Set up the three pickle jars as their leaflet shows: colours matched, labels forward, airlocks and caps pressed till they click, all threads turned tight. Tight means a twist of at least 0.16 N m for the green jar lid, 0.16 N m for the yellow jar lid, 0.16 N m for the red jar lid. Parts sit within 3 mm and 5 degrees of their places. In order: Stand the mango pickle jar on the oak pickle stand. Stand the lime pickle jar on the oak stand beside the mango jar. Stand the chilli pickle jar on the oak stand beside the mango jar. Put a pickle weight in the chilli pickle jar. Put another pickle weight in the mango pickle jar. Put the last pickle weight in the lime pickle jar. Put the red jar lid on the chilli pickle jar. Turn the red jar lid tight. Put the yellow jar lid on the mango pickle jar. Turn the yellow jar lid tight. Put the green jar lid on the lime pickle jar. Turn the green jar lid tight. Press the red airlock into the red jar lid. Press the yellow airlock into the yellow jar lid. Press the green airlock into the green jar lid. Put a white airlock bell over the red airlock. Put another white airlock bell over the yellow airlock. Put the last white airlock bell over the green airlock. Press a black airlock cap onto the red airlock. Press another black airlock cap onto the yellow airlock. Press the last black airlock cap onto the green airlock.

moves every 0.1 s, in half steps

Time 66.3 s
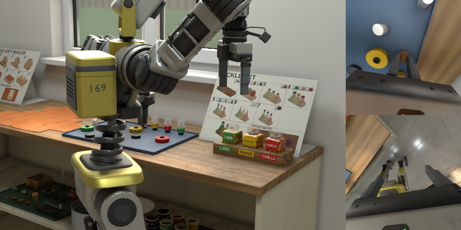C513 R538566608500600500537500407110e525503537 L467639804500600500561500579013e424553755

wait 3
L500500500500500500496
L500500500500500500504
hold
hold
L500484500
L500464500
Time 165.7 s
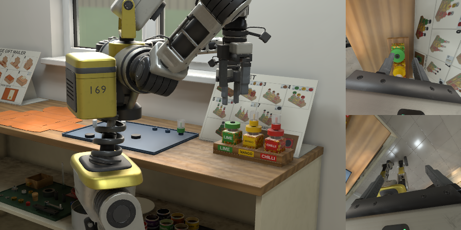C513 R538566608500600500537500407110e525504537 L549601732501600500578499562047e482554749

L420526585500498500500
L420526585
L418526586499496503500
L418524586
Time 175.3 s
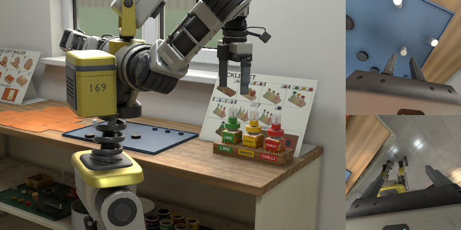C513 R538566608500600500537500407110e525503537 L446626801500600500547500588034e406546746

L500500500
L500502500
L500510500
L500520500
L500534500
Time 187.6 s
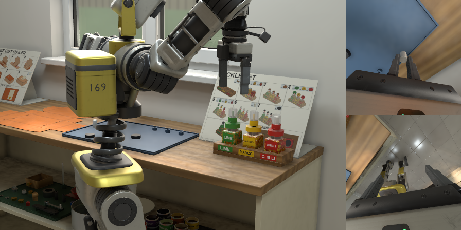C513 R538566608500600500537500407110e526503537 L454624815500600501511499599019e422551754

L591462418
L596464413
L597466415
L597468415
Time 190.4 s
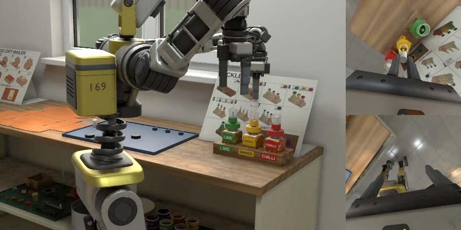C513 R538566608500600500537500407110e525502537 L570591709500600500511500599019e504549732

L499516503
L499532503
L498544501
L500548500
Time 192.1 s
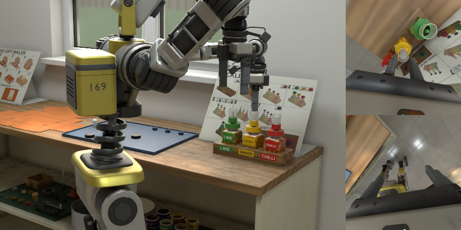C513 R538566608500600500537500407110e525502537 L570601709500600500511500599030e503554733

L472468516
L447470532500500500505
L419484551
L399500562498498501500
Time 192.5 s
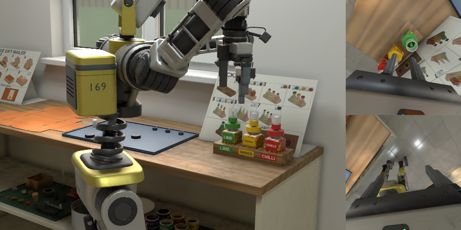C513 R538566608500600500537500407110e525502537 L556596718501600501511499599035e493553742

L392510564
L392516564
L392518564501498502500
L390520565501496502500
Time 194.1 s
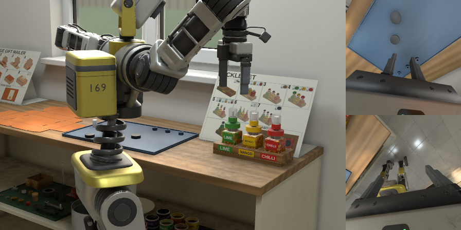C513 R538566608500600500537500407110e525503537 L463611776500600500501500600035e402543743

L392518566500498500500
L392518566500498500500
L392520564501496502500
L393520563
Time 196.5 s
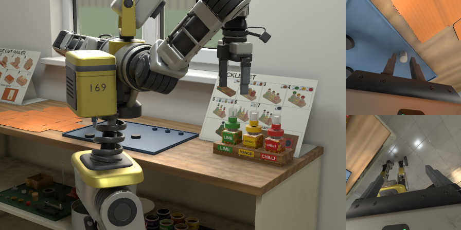C513 R538566608500600500537500407110e525503537 L415636805500600500499500600034e401548743

hold
hold
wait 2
L500500500500502500497
hold
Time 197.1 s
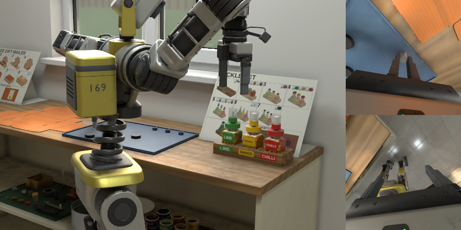C513 R538566608500600500537500407110e525503537 L415636805500600500498500600019e401548743

hold
L500486500
L503470498
L519458489e481490483
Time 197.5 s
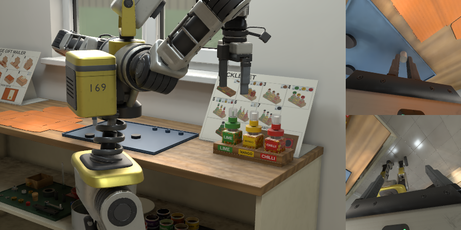C513 R538566608500600500537500407110e525503537 L416633805500600500499500600019e400547742

L541454475
L572456457
L595458444
L607462437e493488492
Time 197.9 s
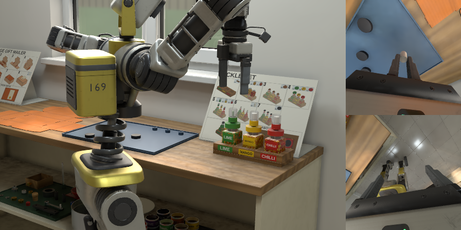C513 R538566608500600500537500407110e525502537 L430623797500600501499499600019e396543738

L610466435e504494502
L612468434e514498513
L612470434e520502519
L611468437e529510527
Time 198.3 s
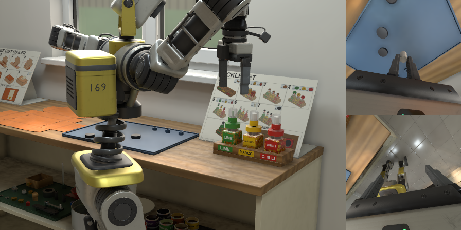C513 R538566608500600500537500407110e525502537 L454615782500600501499499600019e398542740

L610468435e540516535
L610468435
L610470435
L610470435
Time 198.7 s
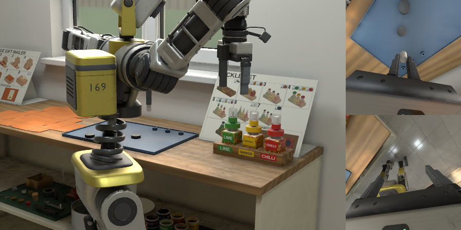C513 R538566608500600500537500407110e525502537 L478608767500600500499500600019e409546748

L610468435
L612468434
L612468434
L610468435
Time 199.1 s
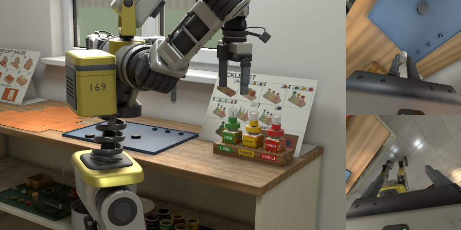C513 R538566608500600500537500407110e525502537 L502601752500600500499500600019e430551757

L610468435
L610468435e628504506
L610470435
L610470435
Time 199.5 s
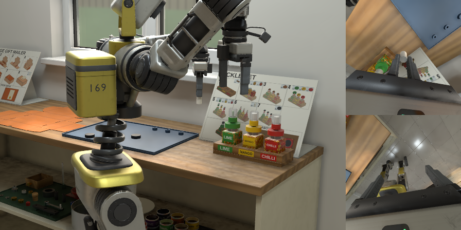C513 R538566608500600500537500407110e525503537 L526594738500600500499500600019e458553758

L610472435
L603476439
L591484446
L565498461
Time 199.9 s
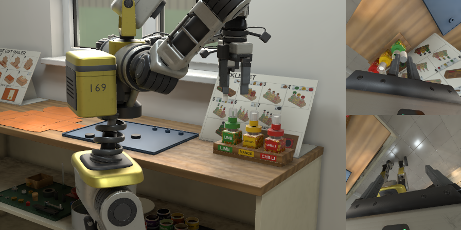C513 R539566608500600500537500407110e525503537 L548589724499600500499500600019e483551749

L537508476
L516508491
hold
hold
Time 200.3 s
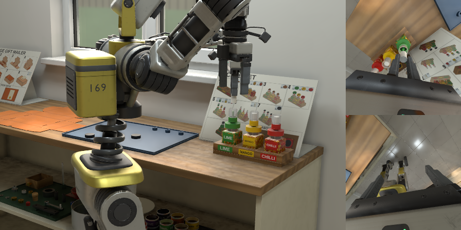C513 R538566608500600500537500407110e525503537 L553590721500600500499500600019e487551746

hold
L498516501
L498532501
L500546500
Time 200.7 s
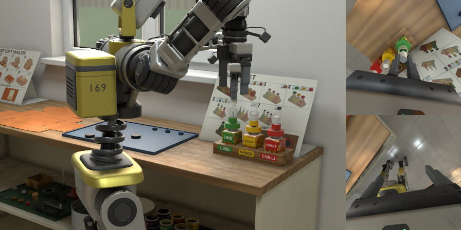C513 R538566608500600500537500407110e525503537 L553595721500600500499500600019e487553747

L500550500
L500538500
L500522500
L500510500
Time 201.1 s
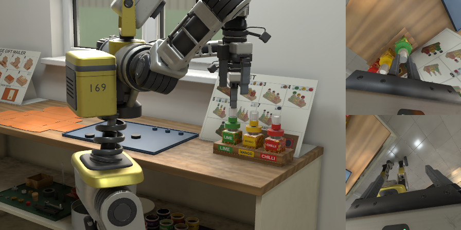C513 R538566608500600500537500407110e525503537 L553602721500600500499500600019e486557747

L500504500
hold
hold
L500500500500500500511
hold
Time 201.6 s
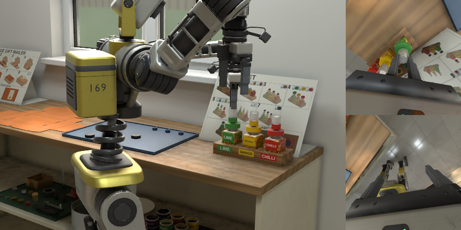C513 R538566608500600500537500407110e525503537 L553602721500600500499500600030e486557747

hold
hold
L500498500
L500492500
L498484501
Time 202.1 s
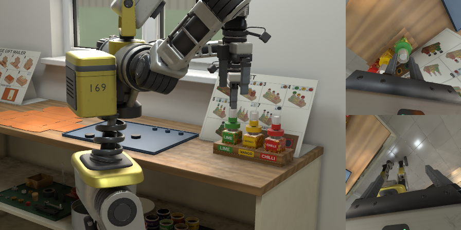C513 R538566608500600500537500407110e525503537 L553602721500600500499500600030e486556747

L482476508
L458474519500500500524
L427492533
L401514545
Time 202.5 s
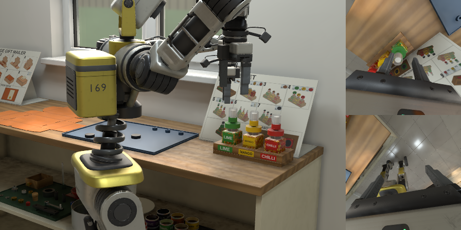C513 R539566608500600500537500407110e525503537 L544598725501600500499500600054e478555752

L389530552
L386538554
L385542552
L385542552
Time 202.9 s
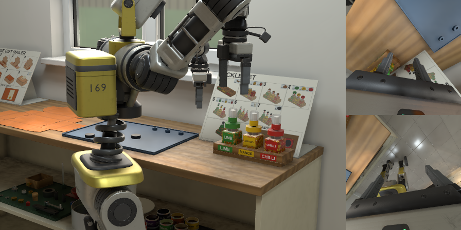C513 R538566608500600500537500407110e525503537 L519606737501600500499500600054e450556758

L386542551
L386542551
L386542554
L386544554501498502500
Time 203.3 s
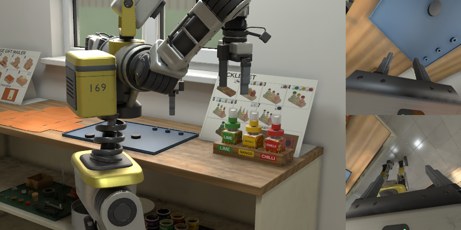C513 R538566608500600500537500407110e525503537 L495615749500600500499500600054e423551755

L387544553
L388544550e419464454
L396546548e438472459
L411544542
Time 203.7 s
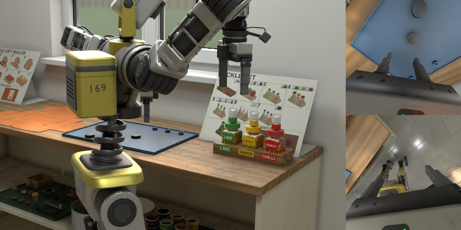C513 R538566608500600500537500407110e525503537 L471625760500600500498500600054e405543746

L441538529500500500500
L467528514
L487514505
hold
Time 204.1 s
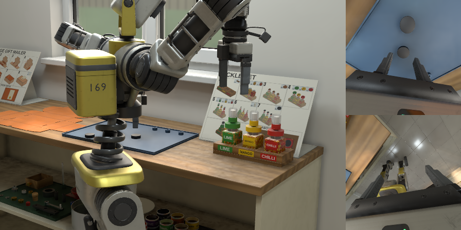C513 R538566608500600500537500407110e525502537 L462631764500600500498500600054e403540743

hold
hold
hold
L500510500
L502522499
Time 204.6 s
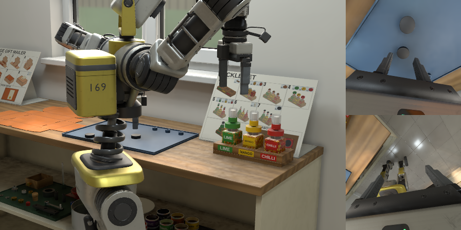C513 R538566608500600500537500407110e525502537 L462632765500600500498500600054e403541744

L502538499
L502548499
L500542500
L500528500
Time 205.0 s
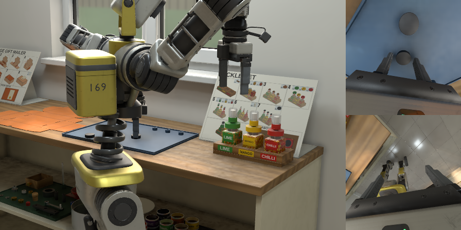C513 R538566608500600500537500407110e525502537 L462641764500600500498500600054e407543747

L500514500
hold
hold
L500500500500500500472
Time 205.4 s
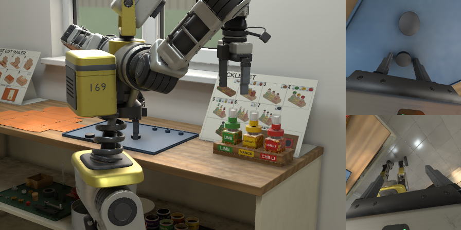C513 R538566608500600500537500407110e525502537 L462642764500600500498500600054e408543747

hold
hold
hold
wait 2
L500484500
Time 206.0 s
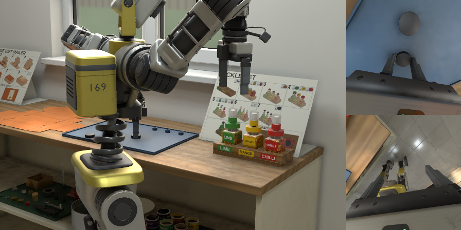C513 R538566608500600500537500407110e525502537 L462642764500600500498500600038e408543747

L503466498
L519454489
L541448479
L570444465
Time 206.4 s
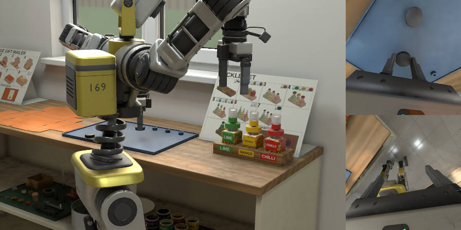C513 R538566608500600500537500407110e525502537 L468632761500600500498500600038e406542746

L592444452
L605446445
L607448446
L609450445
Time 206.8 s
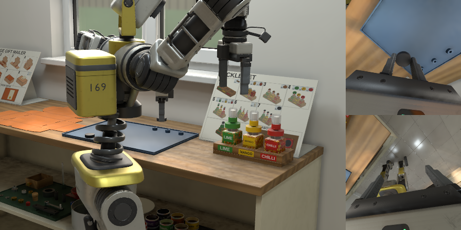C513 R538566608500600500537500407110e525502537 L491620749500600500498500600038e418548753

L608450443
L608450443
L607450446e618518518
L607450446
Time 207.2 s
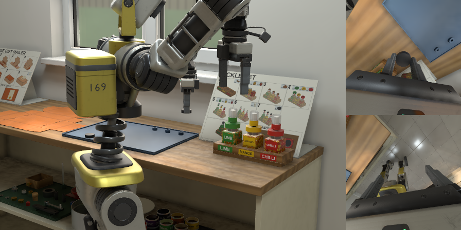C513 R538566608500600500537500407110e525502537 L514609736500600500498500600038e442555758

L609450445
L608452443
L608450443
L608450443
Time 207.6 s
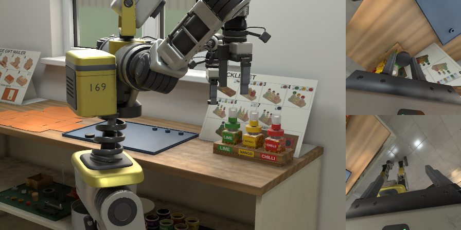C513 R538566608500600500537500407110e525502537 L538598724499600500498500600038e470555755

L608450443
L608450443
L608450443
L608452443
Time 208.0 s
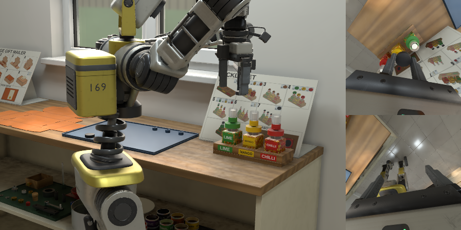C513 R538566608500600500537500407110e525502537 L561586711499600500498500600038e495550741

L606458444
L599478448
L592498455
L574526465
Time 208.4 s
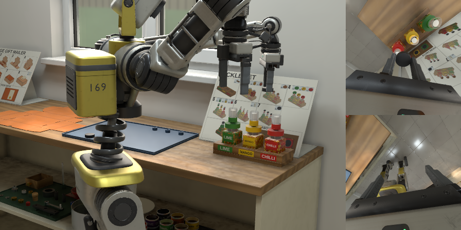C513 R538566608500600500537500407110e525502537 L581583700499600500498500600038e512543719

L554558474
L533568486
L516554496
L504530500
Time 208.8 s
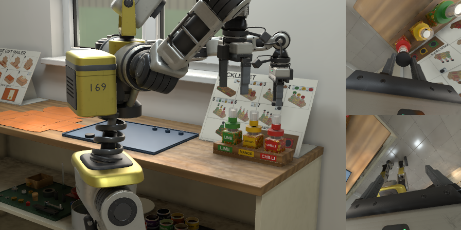C513 R538566608500600500537500407110e525502537 L588595697500600500498500600038e517547709

L501512502
hold
hold
L498504501
L498516501
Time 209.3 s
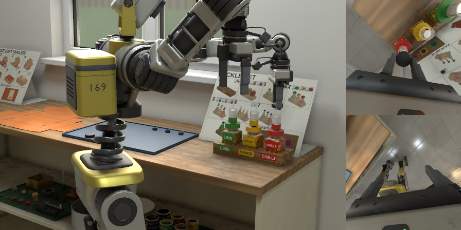C513 R538566608500600500537500407110e525502537 L587596697500600500498500600038e517548709

L500530500
L501536497
L499534498
L500530500
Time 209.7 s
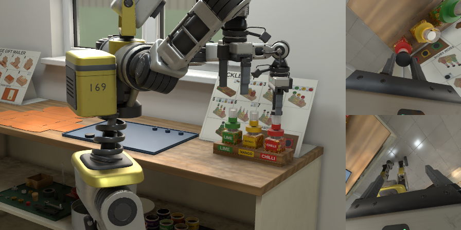C513 R538566608500600500537500407110e525502537 L587603696500600500498500600038e517552710

L501526502
L498528501
L498536501
hold
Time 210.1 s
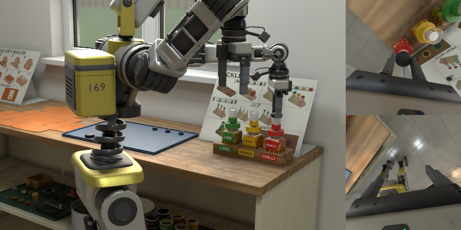C513 R538565607500600500537500407110e525502537 L587604696501600500498500600038e517553710

L499536503
hold
hold
hold
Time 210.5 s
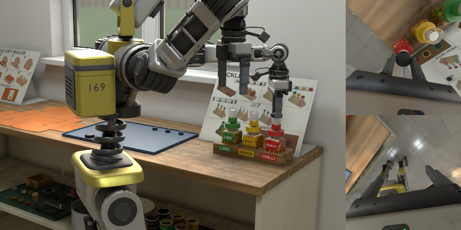C513 R538566607500600500537500407110e525502537 L588604696501600500498500600038e517553710

hold
L499518503
L499504503499500503514
L499500503
hold
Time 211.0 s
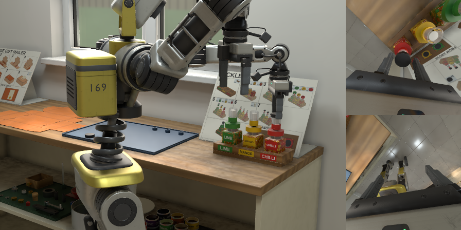C513 R539566608500600500537500407110e525503537 L588605697500600500498500600052e517553710

hold
L500496500
L500484500
L498466501
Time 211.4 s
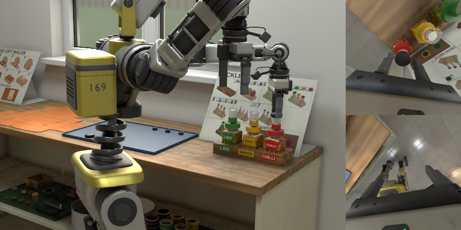C513 R539566608500600500537500407110e525502537 L587603697500600500498500600052e517552710

L490444503
L475430509500500500503
L448442523
L423464535
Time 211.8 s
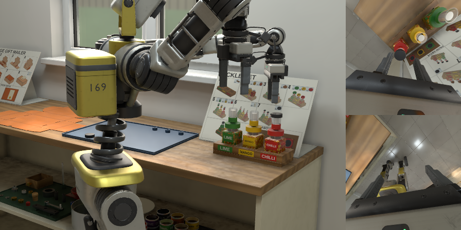C513 R539566608500600500537500407110e525502537 L582590699500600500498500600055e513547718

L403492544
L390514549
L385528549
L387534548
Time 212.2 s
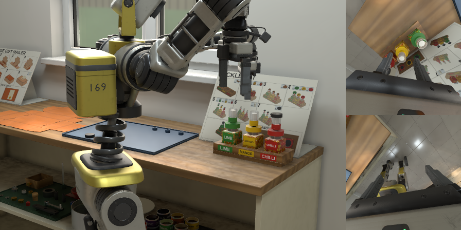C513 R538566608500600500537500407110e525502537 L559591710501600500498500600055e495551741

L389536547
L387538548
L387538548
L387536548
